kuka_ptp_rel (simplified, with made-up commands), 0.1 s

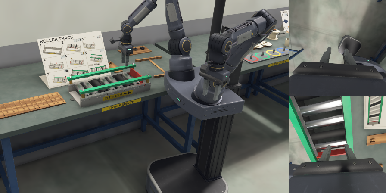R joints -15 14 -39 118 -12 42 -20, 355 -338 148, 3 2 -100, 8 -100 -2, 44. L joints -16 -15 -38 99 -27 85 -1, 268 447 332, 0 -1 -100, 34 -94 0, 43. Torso joints 581. Base. Camera 1012 1426 981, -36 -79 -49, -92 38 6

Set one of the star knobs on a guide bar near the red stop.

R: PTP_REL {A1 3.38, A2 -0.94, A3 -0.98, A4 0.05, A5 0.40, A6 -0.47, A7 -4.07}
